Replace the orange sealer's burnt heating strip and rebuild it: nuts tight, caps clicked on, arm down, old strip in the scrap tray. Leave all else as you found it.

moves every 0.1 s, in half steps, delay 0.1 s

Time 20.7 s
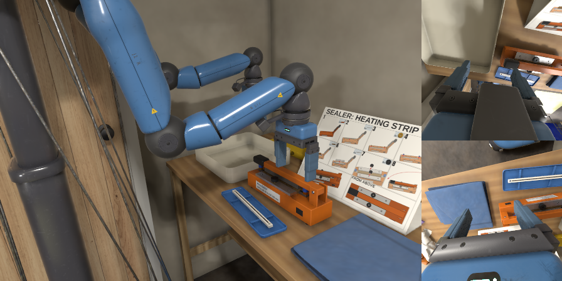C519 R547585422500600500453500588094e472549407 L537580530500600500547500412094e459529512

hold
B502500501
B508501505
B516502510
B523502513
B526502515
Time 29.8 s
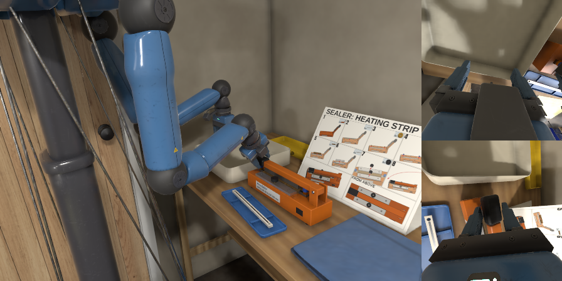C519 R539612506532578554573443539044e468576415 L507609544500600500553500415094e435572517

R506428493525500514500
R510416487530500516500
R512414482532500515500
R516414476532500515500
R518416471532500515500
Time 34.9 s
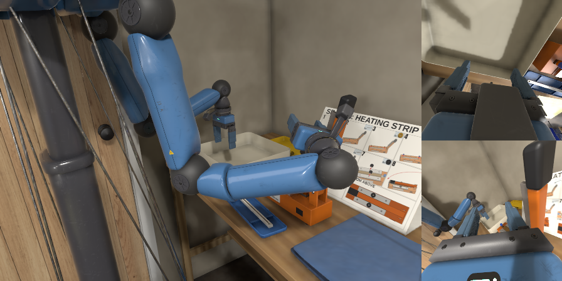C519 R554557437502495600594535500058e483575410 L507609544500600500553500415094e435572517

R474578573445494514500
R479584571443494513500
R479586569443494513500
R479584569443496513500
R481582564442496511496
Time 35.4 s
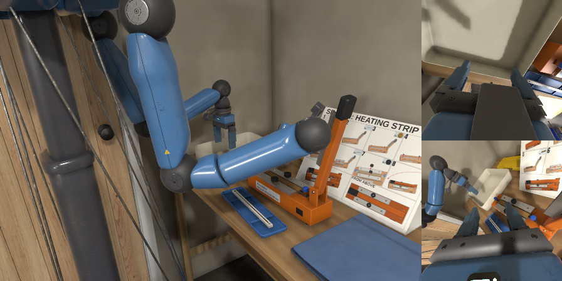C519 R547578457494545589588544484058e476576415 L507609544500600500553500415094e435572517

R486576555440498507500
R493570546441502503500
R498564538440504496496
R502560532441504494500
R503556529443504493496
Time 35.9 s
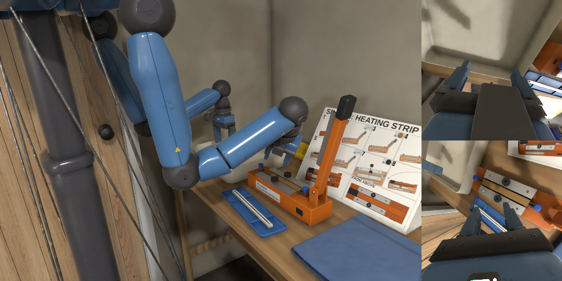C519 R545598470493586551587531461050e477576418 L507609544500600500553500415094e435572517

R502552527443504493500
R502550527443504493496
R503540523453504496500
R502526514468502496496
R499514507483502496500
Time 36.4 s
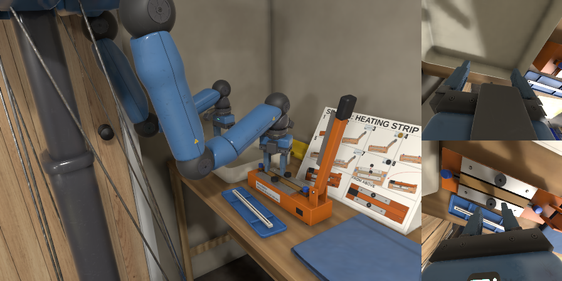C519 R546611477499600505586504449038e484574427 L507609544500600500553500415094e435572517

R499506503493500499496
hold
hold
hold
hold
R500508500502502499500
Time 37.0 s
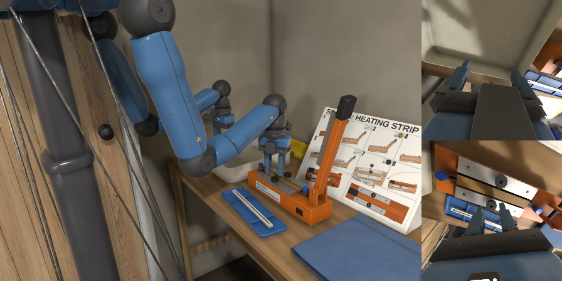C519 R546613478500600500586500449034e485574430 L507609544500600500553500415094e435572517

R497516499
R497524499
R500528500
R500522500
R500512500
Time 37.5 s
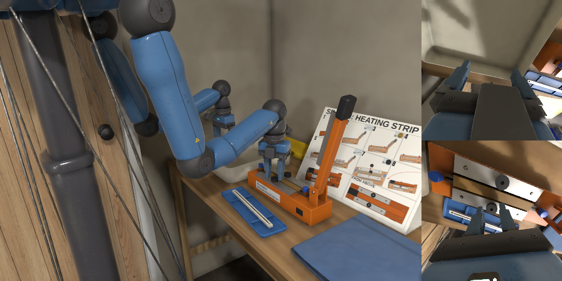C519 R545618478500600500585500448034e484574429 L507609544500600500553500415094e435572517

R500506500
hold
hold
R500498500500500500481
hold
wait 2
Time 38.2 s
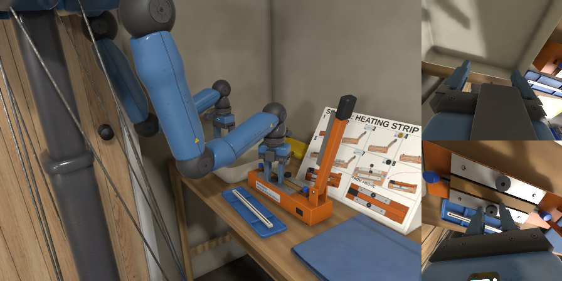C519 R545620478500600500585500448034e484574428 L507609544500600500553500415094e435572517

hold
hold
R500500500500498500500
R500500500500478500500
R500500500500454500500
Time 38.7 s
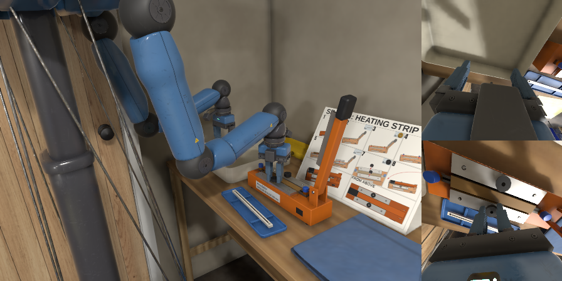C519 R545620478500600500587500450024e484574428 L507609544500600500553500415094e435572517

R500500500500426500500
R500500500500404500500
R499500498500394500500
R499500498500392500500
R499500498500394500500
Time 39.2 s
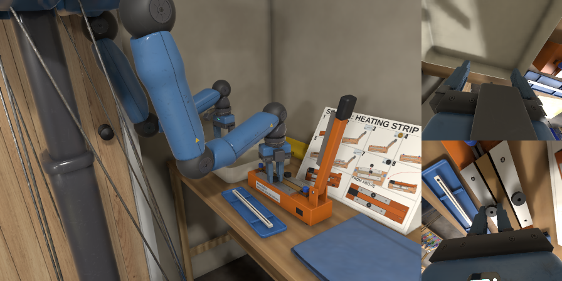C519 R545620478500600500596500529024e484574428 L507609544500600500553500415094e435572517

R499500498500394500500
R499500498500392500500
R497500499500392500500
R497500499500394500500
R497500499500394500500
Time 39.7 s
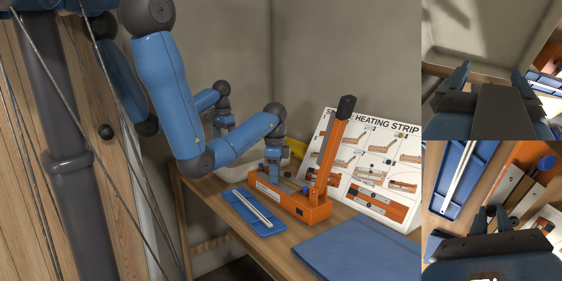C519 R546620478500600500526500596024e484574429 L507609544500600500553500415094e435572517

R499500498500394500500
R499500498500392500500
R499500498500392500500
R498500496500394500500
R498500496500394500500
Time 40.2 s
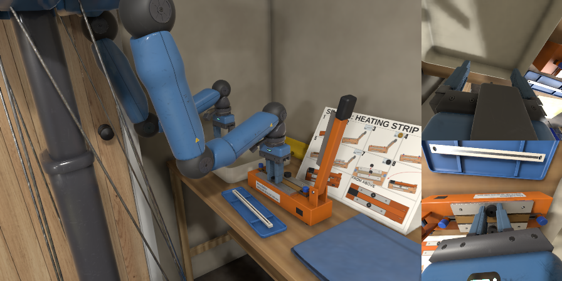C519 R546620478500600500432500573024e484574429 L507609544500600500553500415094e435572517

R498500496500394500500
R498500496499394498500
R498500496499392498500
R498500496500392500500
R498500496500394500500
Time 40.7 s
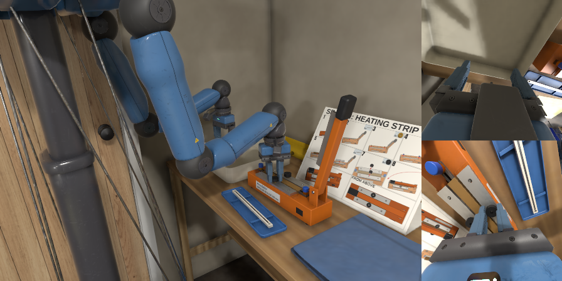C519 R545620478500600501402500481024e484574428 L507609544500600500553500415094e435572517

R501500497499394498500
R501500497499394498500
R501500497499394498500
R501500497500392500500
R501500497500392500500
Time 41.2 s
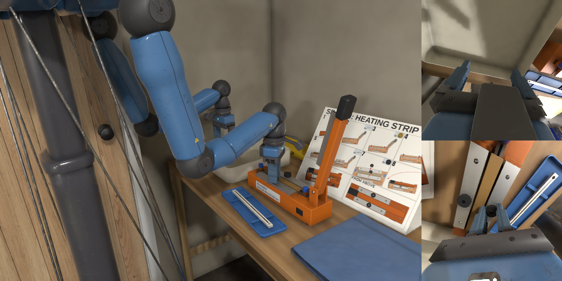C519 R545619478500600500464500407024e484574428 L507609544500600500553500415094e435572517

R501500497500398500500
R501500497500416500500
R501500497500440500515
R501500497500468500510
hold
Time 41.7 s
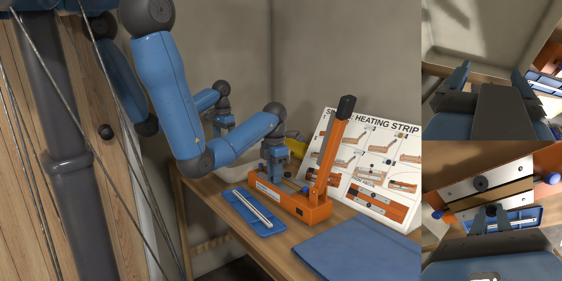C519 R545619478499600500538500408024e484574429 L507609544500600500553500415094e435572517

hold
hold
hold
R498498501500502500500
R498498501500520500500
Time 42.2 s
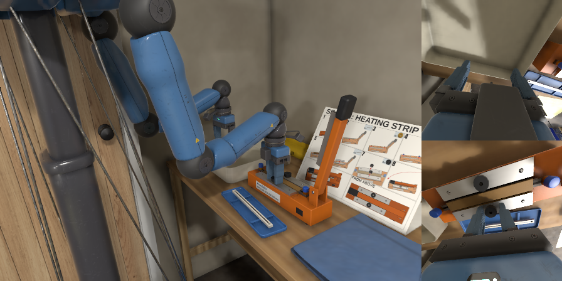C519 R545620478499600500540500408034e484574428 L507609544500600500553500415094e435572517

R500500500500544500500
R500500500500570500500
R500500500499590498500
R500500500499600498500
R500498500500602500500
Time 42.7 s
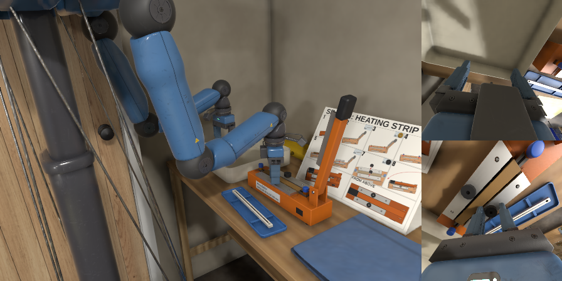C519 R545620478500600500482500402034e484574428 L507609544500600500553500415094e435572517

R500498500500600500500
R500500500500600500500
R500500500500602500500
R500500500500602500500
R500500500500600500500
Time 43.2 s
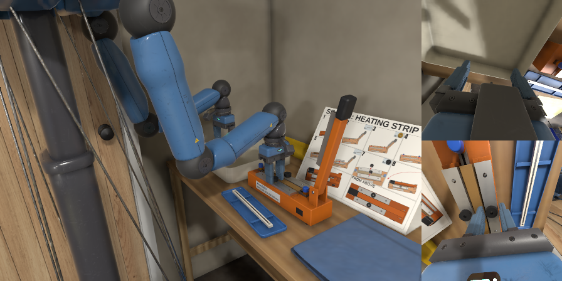C519 R545619478500600500409500459034e484574428 L507609544500600500553500415094e435572517

R500500500500600500500
R500498500500602500500
R500498500500602500500
R500500500500600500500
R500500500500600500500
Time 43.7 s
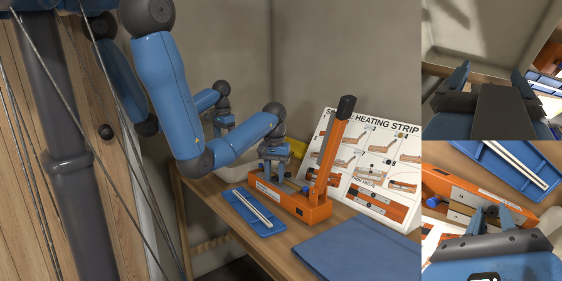C519 R546619478500600500414500551034e484574428 L507609544500600500553500415094e435572517

R498500501500600500500
R498498501500600500500
R499500498500602500500
R500500500500602500500
R500500500500600500500
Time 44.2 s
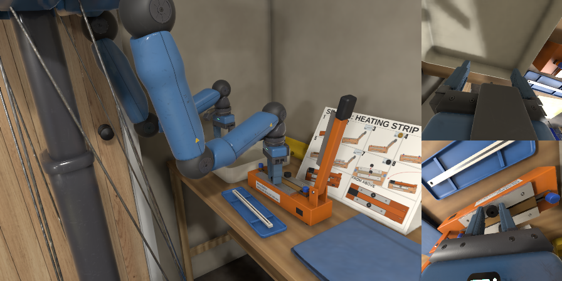C519 R545620478500600499493501600034e484574429 L507609544500600500553500415094e435572517

R500498500500600500500
R500498500500602500500
R500500500500602500500
R500500500500600500500
R500500500500600500500
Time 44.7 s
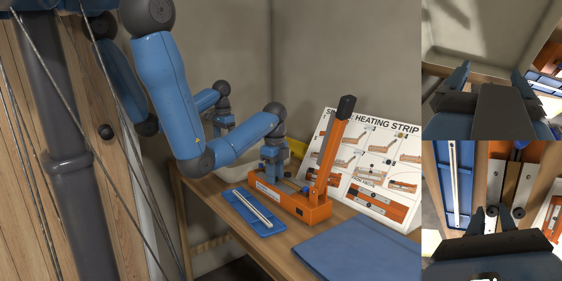C519 R545620478499600499578501563034e484574429 L507609544500600500553500415094e435572517

R500498500500602500500
R500498500499602498500
R500500500499600498500
R497500499500596500500
R497500499500580500500
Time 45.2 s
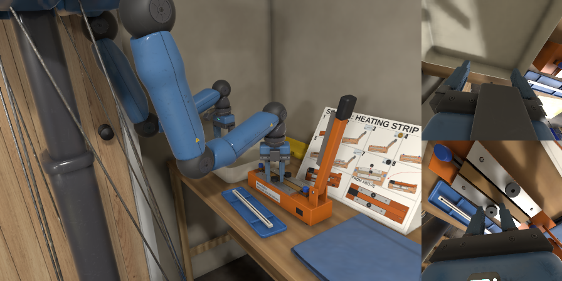C519 R545619478500600500596500473034e484574429 L507609544500600500553500415094e435572517

R500500500500558500500
R500500500500530500500
hold
hold
R500498500500500500481
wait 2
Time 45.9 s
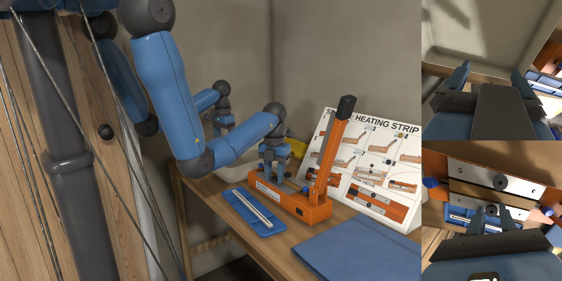C519 R545619478499600500581500441034e484574429 L507609544500600500553500415094e435572517

R500500500
hold
hold
R500500500500496500500
R500500500500480500500
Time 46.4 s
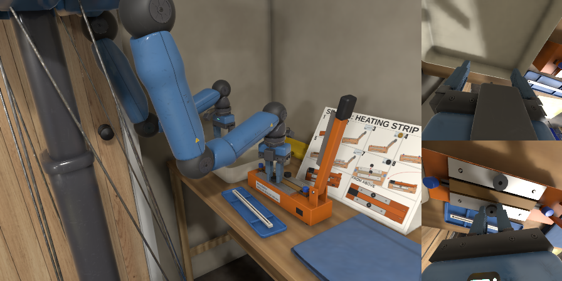C519 R545619478499600500581500441024e484574429 L507609544500600500553500415094e435572517

R500500500500456500500
R500500500500430500500
R500500500500410500500
R500500500500400500500
R500500500500398500500
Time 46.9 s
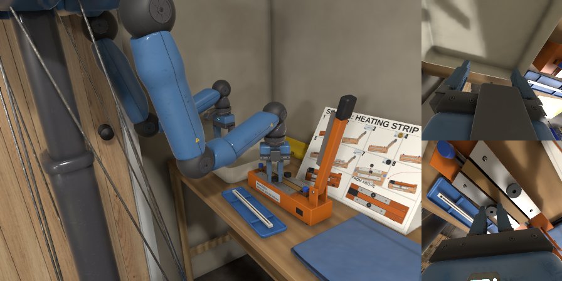C519 R545619478499600499600500497024e484574429 L507609544500600500553500415094e435572517

R500500500500400500500
R500500500500400500500
R498500501500398500500
R497500499500398500500
R497500499500400500500
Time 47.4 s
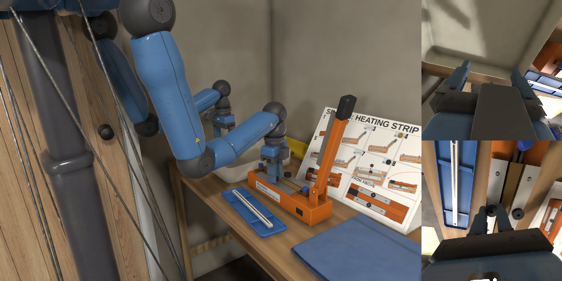C519 R546619478500600499560501580024e484574429 L507609544500600500553500415094e435572517

R497500499500400500500
R497500499501398502500
R497500499501398502500
R497500499500398500500
R497500497500400500500
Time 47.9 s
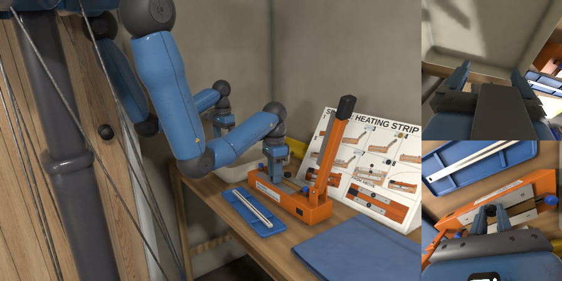C519 R546619478500600500469500595024e484574429 L507609544500600500553500415094e435572517

R497500497500400500500
R498500496500398500500
R498500496498398501500
R498500496498400501500
R498500496500400500500
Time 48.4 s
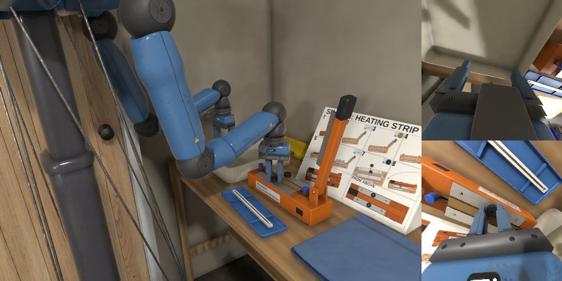C519 R546619478500600500404500528024e484574428 L507609544500600500553500415094e435572517

R498500496500400500500
R498500496498400501500
R500500496497398499500
R499500498500398500500
R499500498500400500500
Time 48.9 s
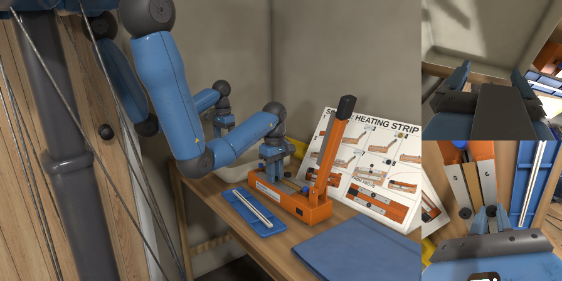C519 R545619478500600500422500438023e484574428 L507609544500600500553500415094e435572517

R499500498500400500500
R499500498500398500500
R499500498500398500500
R499500498500402500500
R499500498500420500500
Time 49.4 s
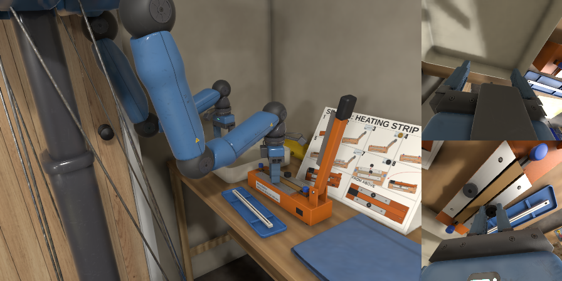C519 R545619478500600500505500400023e484574429 L507609544500600500553500415094e435572517

R499500498500444500515
R499500498500470500511
hold
R500500500502498499500
hold
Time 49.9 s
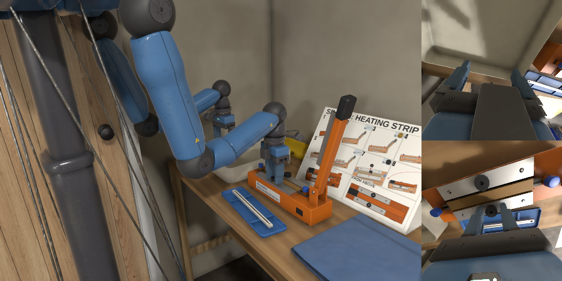C519 R545619478500600500540500408038e484574429 L507609544500600500553500415094e435572517

hold
hold
hold
R499498498500504500500
R499498498500522500500
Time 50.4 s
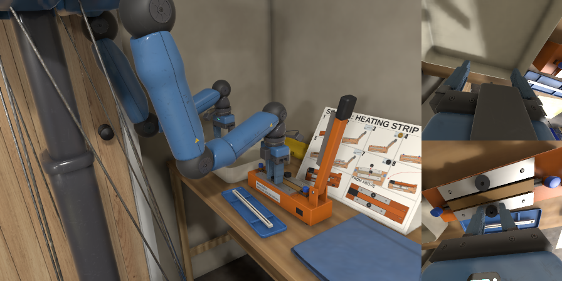C519 R545619478500600501540501408034e484574428 L507609544500600500553500415094e435572517

R500500500500544500500
R500500500500570500500
R500500500500590500500
R500500500500600500500
R500500500500602500500
